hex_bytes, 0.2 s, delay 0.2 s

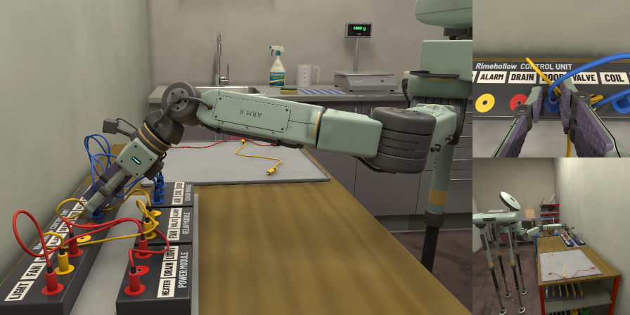R -260 282 723, -70 71 -6, -9 0 100, 22. Base. Camera 357, 0 27 96, 100 0 0

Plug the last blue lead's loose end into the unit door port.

83580A63E800800800CF7800800800
